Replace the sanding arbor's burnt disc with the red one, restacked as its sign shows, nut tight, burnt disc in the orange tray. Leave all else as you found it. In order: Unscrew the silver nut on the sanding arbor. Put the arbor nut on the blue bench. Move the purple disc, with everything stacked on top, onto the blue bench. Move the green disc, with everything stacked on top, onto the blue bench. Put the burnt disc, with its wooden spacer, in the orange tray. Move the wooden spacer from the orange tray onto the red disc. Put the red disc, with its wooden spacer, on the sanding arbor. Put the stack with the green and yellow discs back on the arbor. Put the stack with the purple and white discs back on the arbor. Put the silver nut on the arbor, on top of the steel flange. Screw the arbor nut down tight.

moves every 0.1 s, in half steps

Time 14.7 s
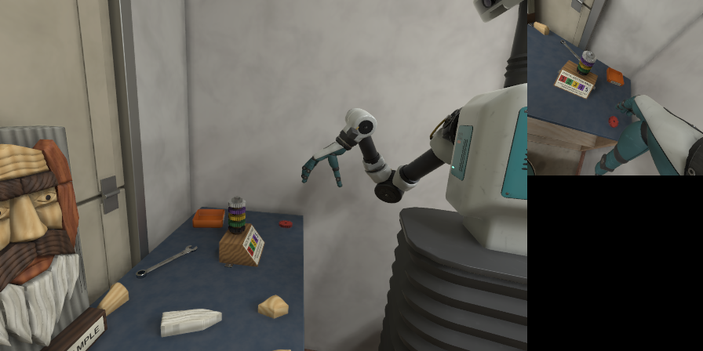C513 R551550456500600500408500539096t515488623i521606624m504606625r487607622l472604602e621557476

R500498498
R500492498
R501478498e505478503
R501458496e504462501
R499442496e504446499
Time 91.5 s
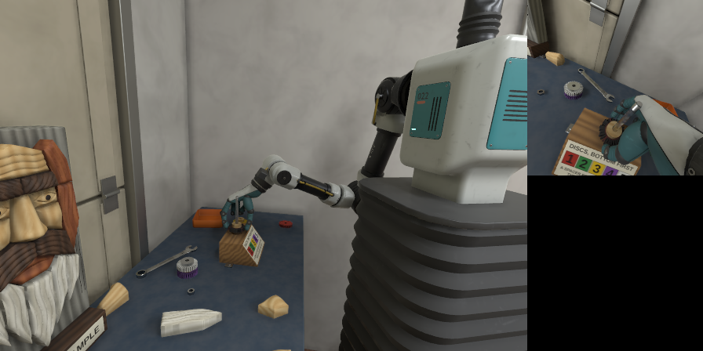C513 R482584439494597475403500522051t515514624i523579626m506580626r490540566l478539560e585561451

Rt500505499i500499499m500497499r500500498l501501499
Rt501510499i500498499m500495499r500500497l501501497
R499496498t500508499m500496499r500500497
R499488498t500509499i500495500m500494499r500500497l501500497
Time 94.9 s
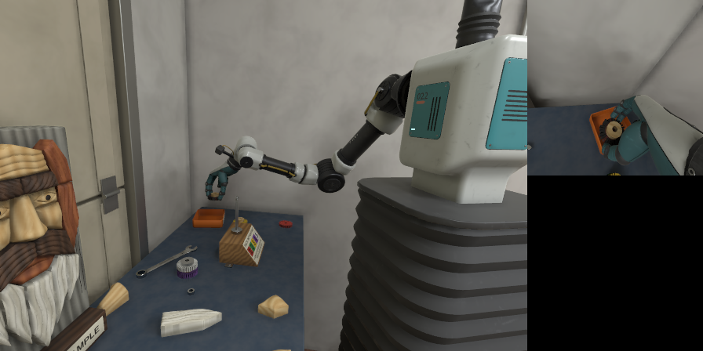C513 R455575484483597482430501571048t515515624i523578626m506579625r490542556l478541551e560547469

R463568564500528500500
R467568555501528502500
R478560536501522502500
R488544517503516501500
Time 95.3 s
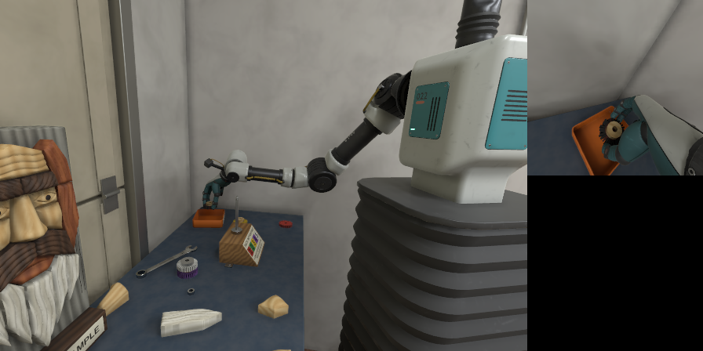C513 R448588496480597485443501582048t515515624i523578626m506579625r490542556l478541551e552546464

R497524504
hold
hold
hold
hold
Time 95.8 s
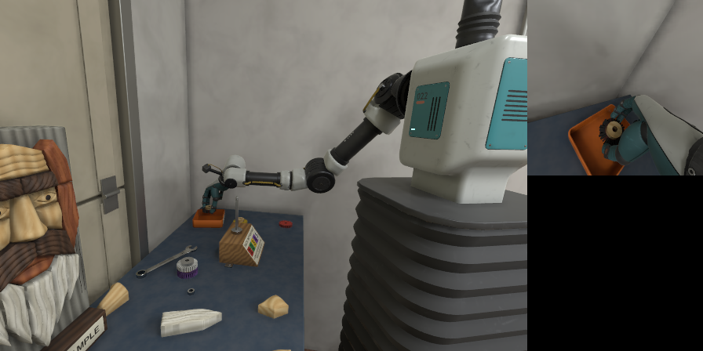C513 R448592496479597486446500584048t515515624i523578626m506579625r490542556l478541551e550546462

hold
hold
R502512495500502500500
R503526492
R503538492
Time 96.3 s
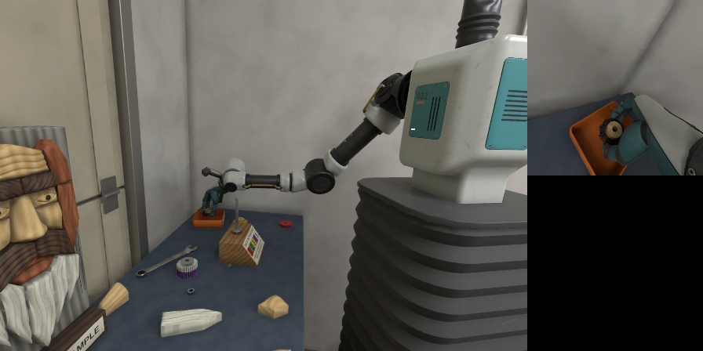C513 R448596496479597486447501585048t515515624i523578626m506579625r490542556l478541551e550546461

R503536496501500502500
R502530499
R502522499
hold
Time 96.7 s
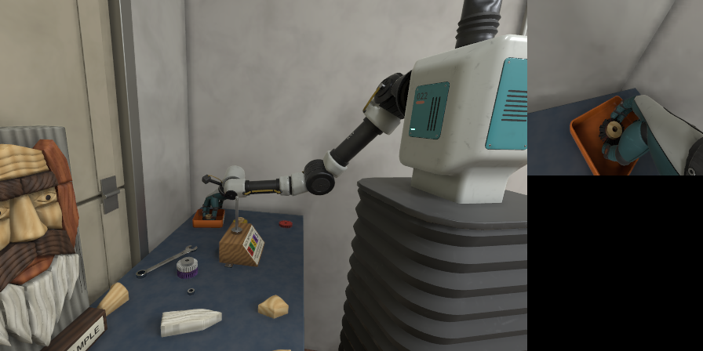C513 R448602496479597487447500585048t515515624i523578626m506579625r490542556l478541551e549546459

hold
hold
R504498498500498500500t500504500i500498500m500497500
Rt500499500i500499500m500499500
Rt500498500i500502500m500502500
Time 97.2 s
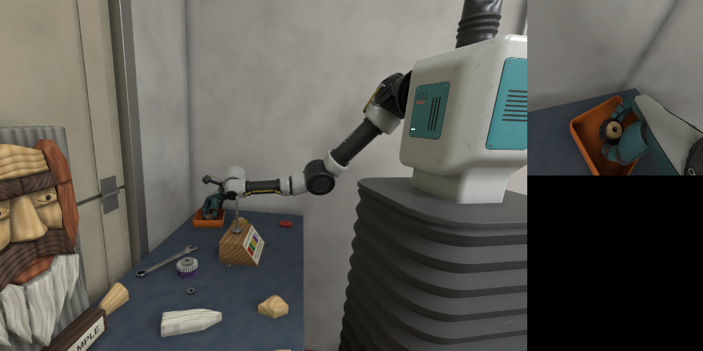C513 R448602496479597487446500584050t515514624i524578626m506579625r490542556l478541551e549547459

R501498497501500497500t500496500i500505500m500504500
R499490498507500487500t500496500i500507500m500506500r500499502l500499501
R496482497515500477500t500496500i500505500m500507500r500497503l500498505
R494476496519502470500t500498500i500502500m500504500r500499506
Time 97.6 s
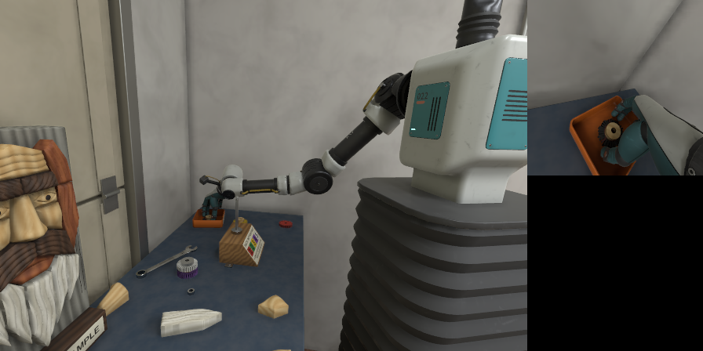C513 R448601496486599491446500584060t515509624i524585626m506584625r490541558l478540552e546545457

R495476494519502470500m500501500r500500504
R497480495512500480500m500499500r500499503l501500502
Rr500500502l501500502
R504494500502500499500r500500502
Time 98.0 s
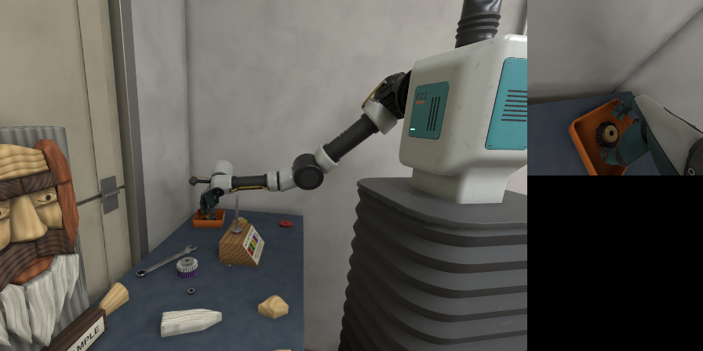C513 R447598495500600500446500584061t515508624i524585626m507585625r490540563l479539557e538541452

Rr500500502l500500502
Rr500500502
R504498498t500513500i500489500m500488500r500500502l500500502
R505498497
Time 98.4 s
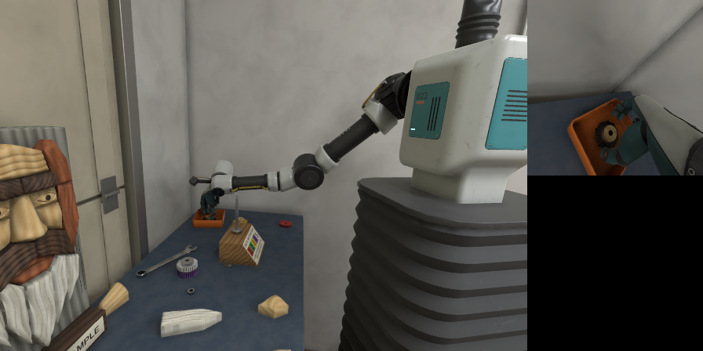C513 R447598496500600500447500585056t515511624i524582626m507582625r490540565l478539559e538541452

R507500496t500512500i500489500m500488500
Rt500501500i500498500m500499500
R504500498t501505499i500496499m500497499r500501498l501500498
Rt500503500i500497500m500497500r500501500l501500500
